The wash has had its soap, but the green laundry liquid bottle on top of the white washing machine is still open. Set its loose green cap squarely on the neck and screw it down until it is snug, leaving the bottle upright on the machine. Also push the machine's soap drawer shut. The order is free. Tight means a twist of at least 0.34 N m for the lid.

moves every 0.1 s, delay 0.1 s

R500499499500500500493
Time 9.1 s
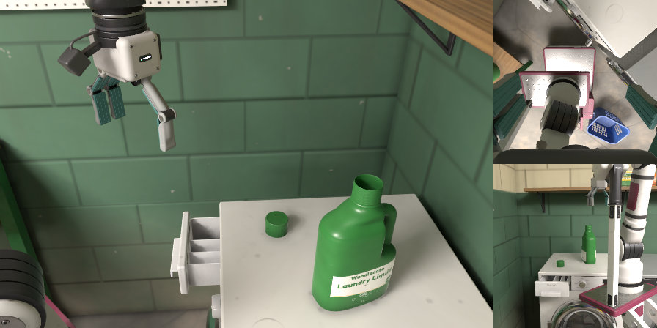C532 R459572386500600500574500433120e386526342

R498505503500499499500
R496515508500496498481
R493526515500494497500
R491536521500492497483
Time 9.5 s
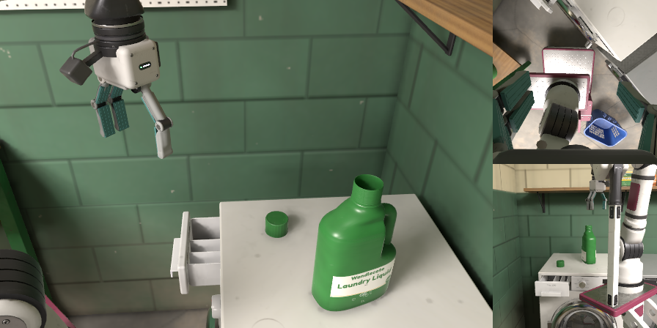C532 R458579390502600500578498437100e385527341

R490542524500490496500
R490545526500489495483
R489545526501489495500
R489545526501490496482
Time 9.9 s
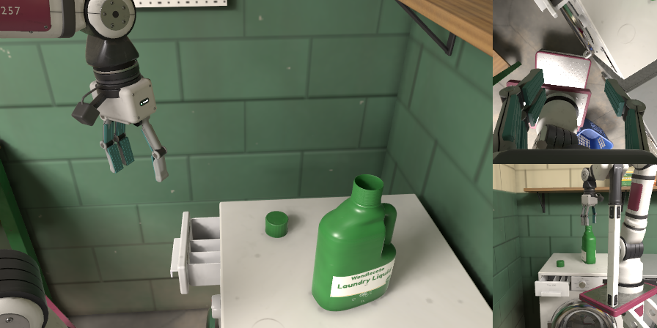C532 R454599401509600500586492450073e387526341

R489545526500490496500
R489545527500489495483
R489545527500489495500
R489545527500490495483
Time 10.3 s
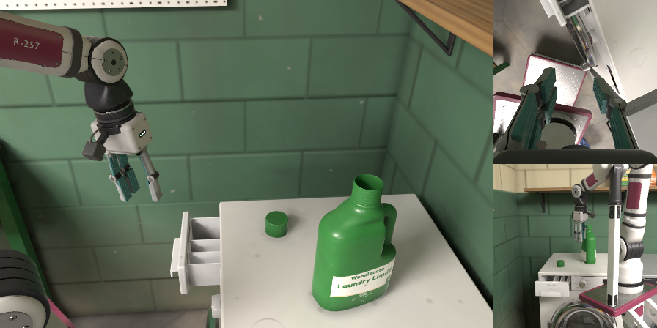C532 R450619413516599500592486464045e395524347

R489545526499490496500
R489544526499490496484
R490545527499489496500
R489545527499489496489
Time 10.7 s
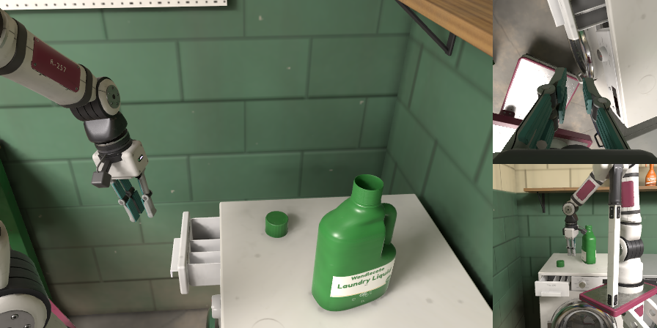C532 R446640425522597500595478479018e413523361

R490545527499491496500
R491546528500491496490
R493546529499491497500e537525560
R494546529499492497500e528530561
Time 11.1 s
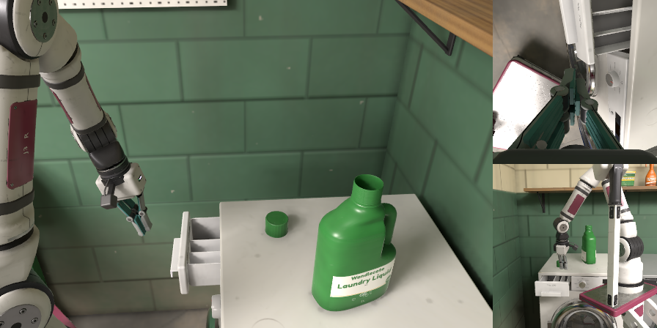C532 R442661437528596501596472493000e433531386

R497545528499493496500e518533559
R500544528499494496500
R507542528500495497500
R516538526500496498500
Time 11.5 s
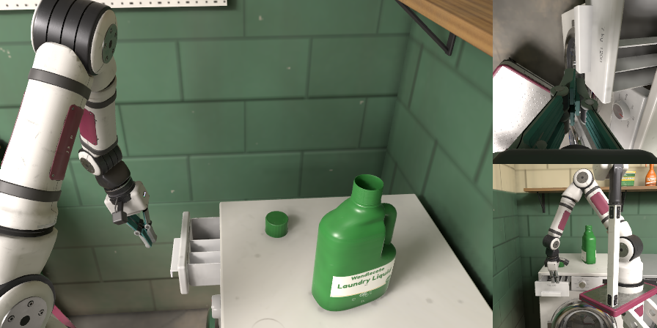C532 R443681450533595501594467503000e439546410

R527527520500497498500
R538514513
R543504507
R545500504
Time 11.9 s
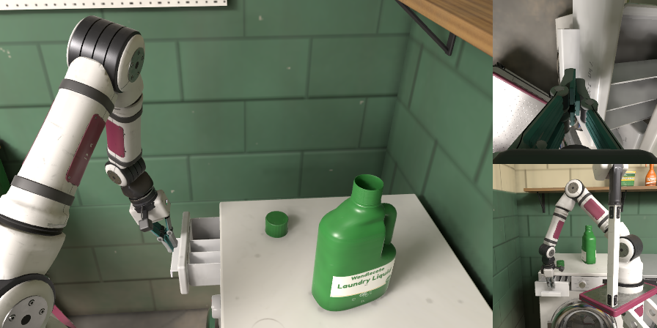C532 R457689456534594501594466505000e446554415

R542499503
R538498502e521506492
R532498502
R529498502
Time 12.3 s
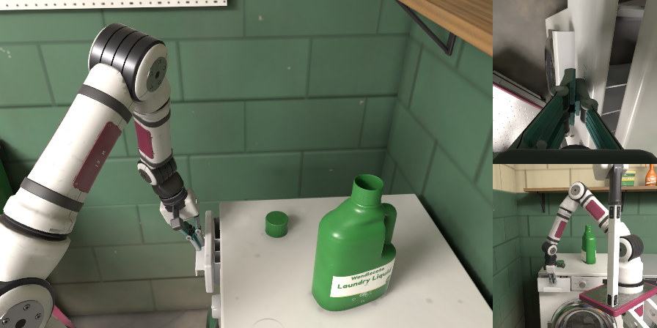C532 R474689457534594501594466505000e455556412

R525498502
R524498501
R518498501
hold
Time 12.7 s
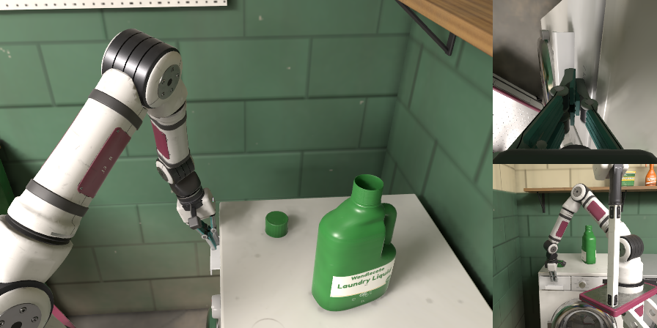C532 R480689457532595501594468506000e459557410

hold
R512498500501500497500
R504495500
R495489499501500497510
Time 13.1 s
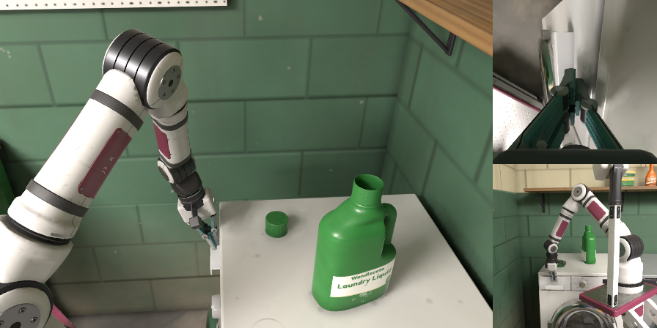C532 R480689457532595501594468506000e459557410

R488474498500497499509
R484462498498494502522
R492454499497490505500
R503452500496487506530
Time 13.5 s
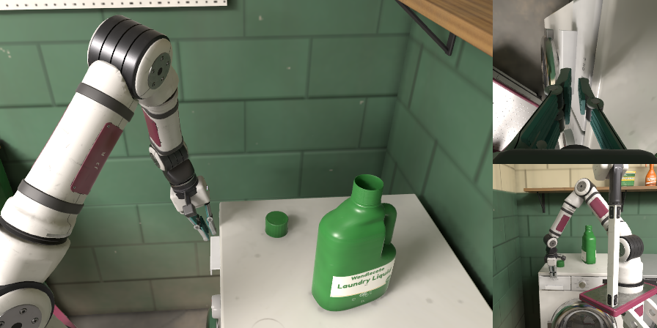C532 R476675457529596502594471515021e457548401

R516457499496486507500e518490464
R525464499496486508520
R536474498496486508500
R543482498497485508521
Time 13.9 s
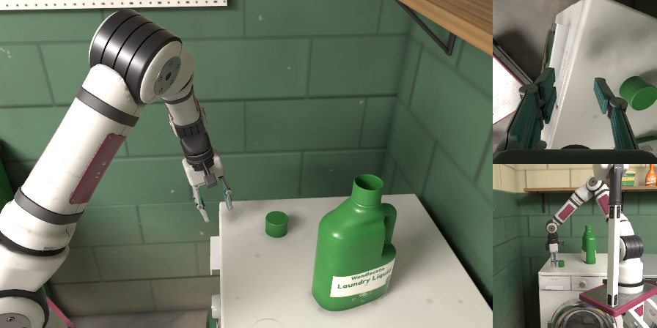C532 R486660457518598501592483536055e465547387

R548488498498485508500
R548492498498486508518
R546494498499487507500
R542494498499488506509
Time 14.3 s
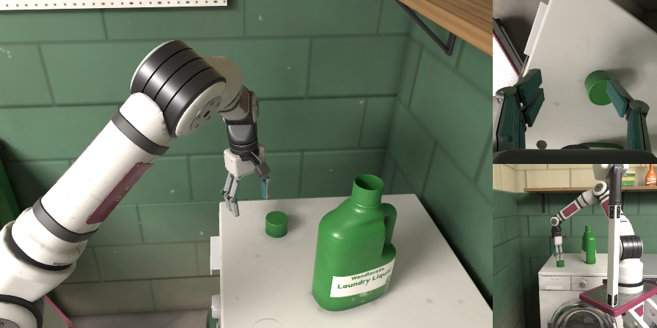C532 R507657456505600500583495555084e480557381

R533495498499491504500
R522497499500494503500
R511497499
hold
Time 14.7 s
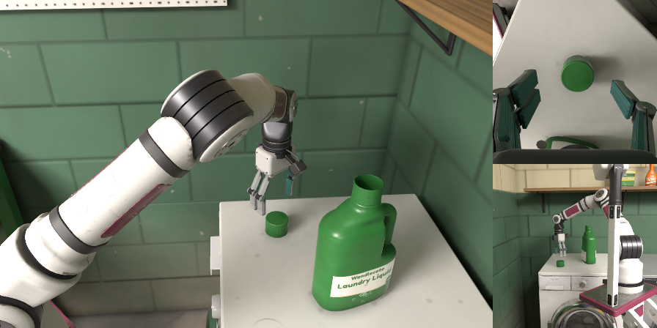C532 R517656455499600500578501563090e486563380

hold
hold
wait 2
R499497500
R498496500500499500500
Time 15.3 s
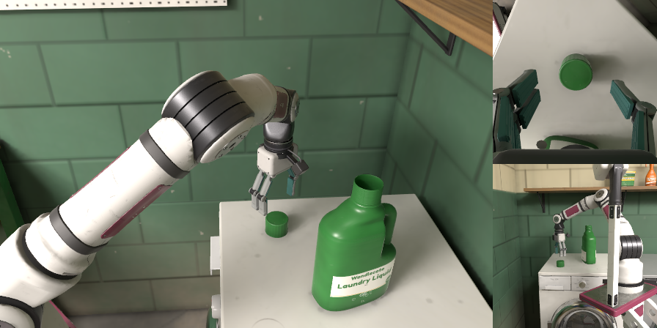C532 R517655455500600500578500563090e485563380

hold
hold
hold
R501509498e505506498
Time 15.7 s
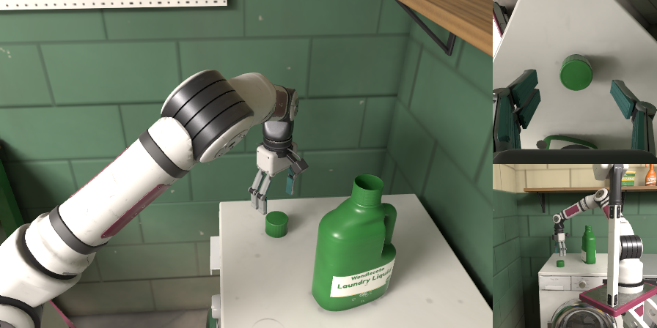C532 R517655455500600500577500564090e485563380

R502521497500500500493e509512500
R503530497
R502533498500500500489
R501529498
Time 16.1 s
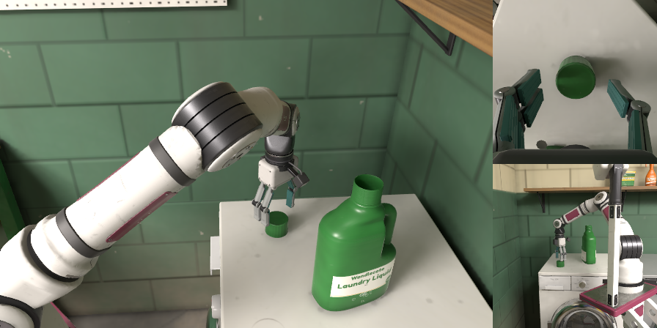C532 R518667454500600500577501563077e489569381

R500520499
R499509499
hold
hold
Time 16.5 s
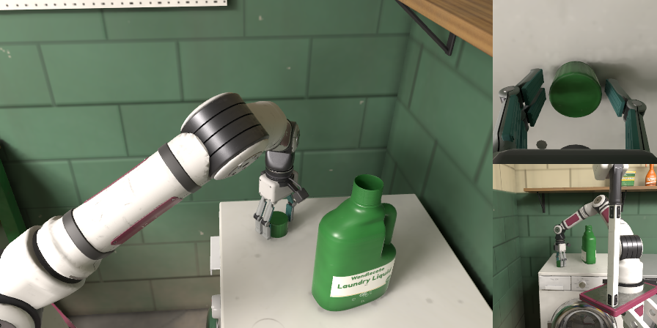C532 R518674454500600500577500564077e491572382

R499498500500500500460
R499498500500500500460
R499498499500500500460
R500498499501500500460
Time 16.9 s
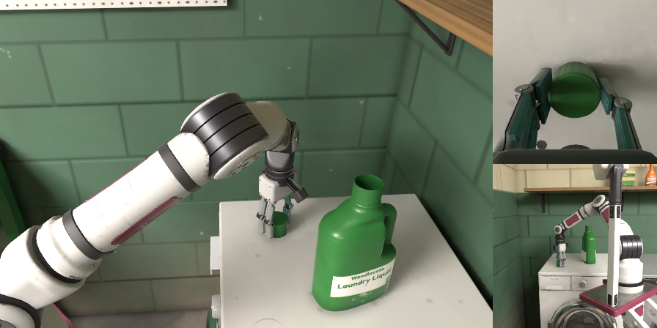C532 R518674454500600500577500564056e491572382

R500498500501500500490
R499498500500500500490
R499498499500500500490
R499498499
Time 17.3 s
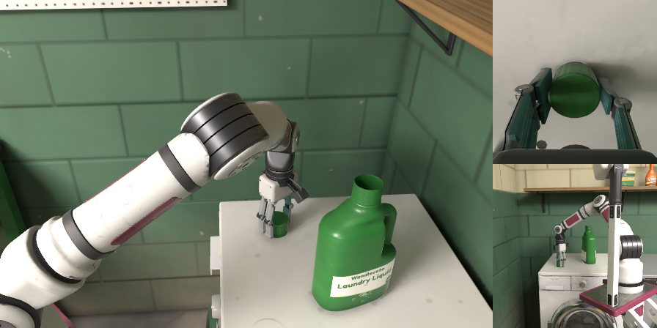C532 R518674454500600500577500564056e491571382

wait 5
R500498499
hold
hold
hold
R500487498500499499500
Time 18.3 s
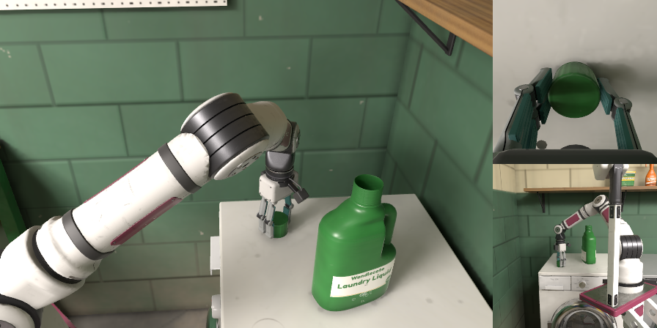C532 R519673454500600500577500564056e491571382

R501475496500497499500
R503462493500495499500
R506456489500493499500e494483483
R508450485500491499500
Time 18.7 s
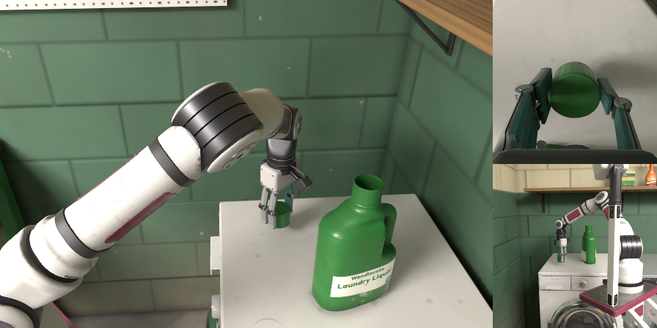C532 R520659451501600501572499569056e488564376

R510451482499490499500
R511451481499489498500
R511451480500488498500
R511451479500488498500
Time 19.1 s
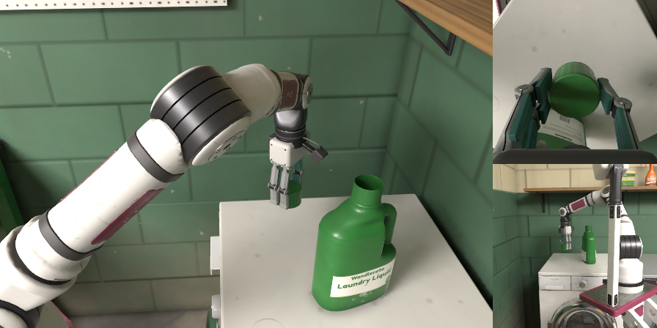C532 R525638443504600501560497580056e483556368

R511451479499488498500
R511452480499488498500e491489484
R511452479499488498500e492491484
R513455476499488498500e492491485
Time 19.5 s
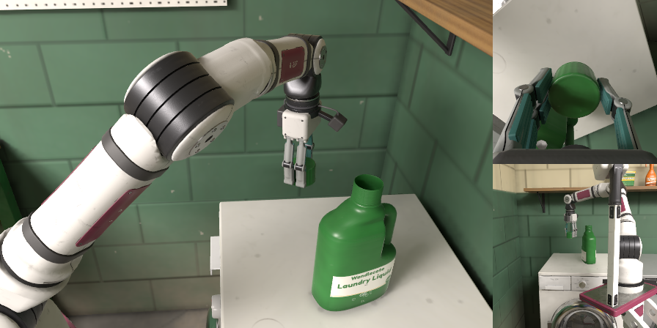C532 R529618434506600501544497590056e479550360

R515457473499487497500e492491485
R518462468499487497500e495494483
R520468464499487497500
R521477461499488498500
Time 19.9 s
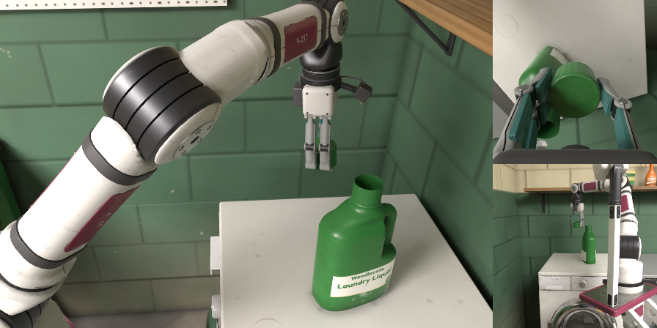C532 R537601420510599501525496597056e476547353

R520487462499489498500
R517495468499492498500
R511499478499495499500
R505500489499497499500
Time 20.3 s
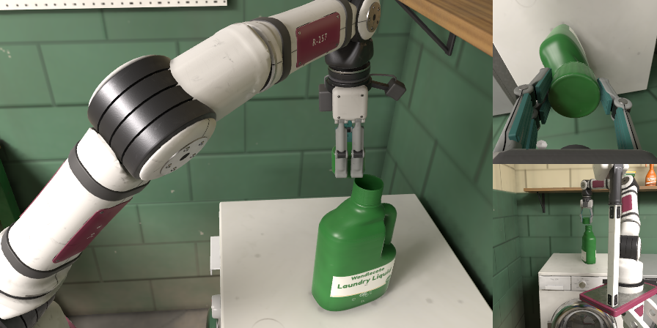C532 R544598407512599501512497599056e475547345

R501499496
hold
hold
R507500499
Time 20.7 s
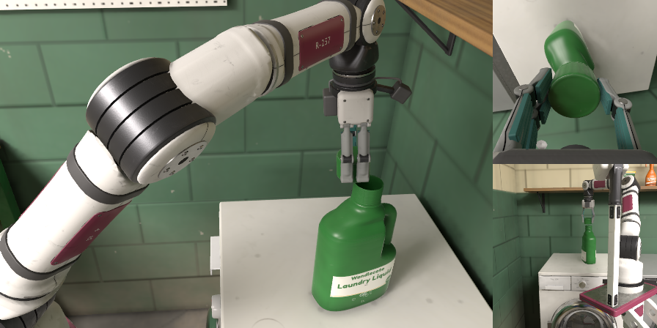C532 R545599406512599501511498599056e475547345

R514502498
R514505497
R510506498
R506507499
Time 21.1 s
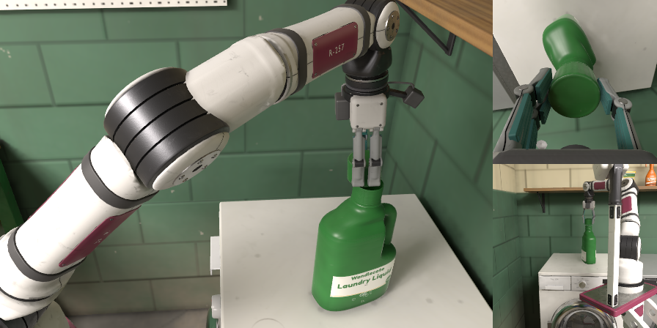C532 R551601405512599501511498599056e479550346

R502506499
R501504499
R502503499
R502505500500500501500
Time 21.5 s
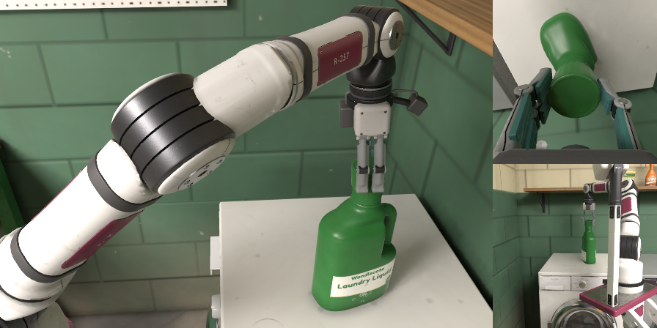C532 R552604405512599501511498599056e480551346

R501509500500500502500
R500509500500500504500
R500510499499500505500
R500511499499500506500
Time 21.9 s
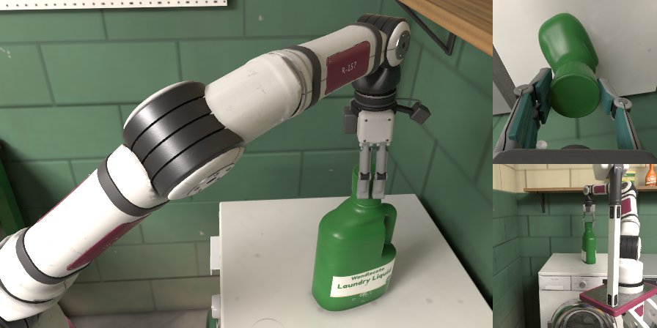C532 R553608405506600501511499599056e483555348

R499511499500500506500
R499508499500500504500
R499505499
hold
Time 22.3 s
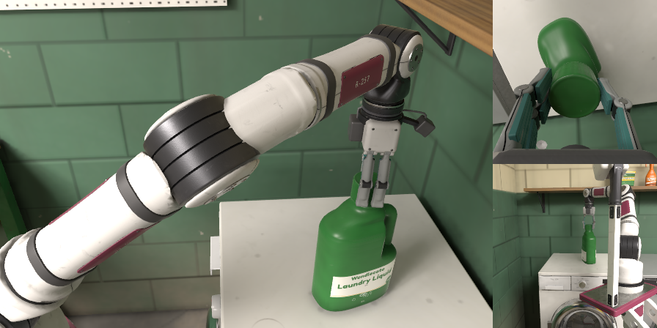C532 R553611405501600500512500599056e486558349

hold
R499504499500508501500e503504498
R499504500500518501500
R499504500501532501500
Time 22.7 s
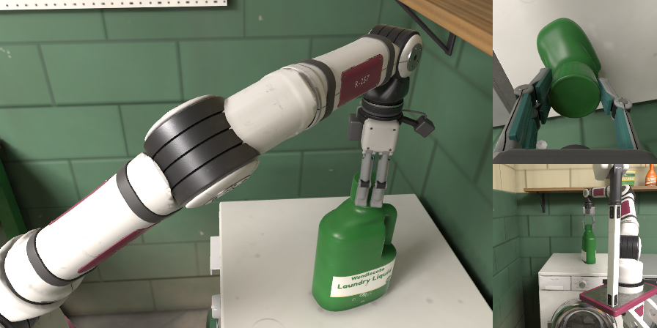C532 R553611405501600500524500597056e486558349

R499504500501545501500
R499505500500551501500
R499505499500551501500
R499505499500552501500e496496504
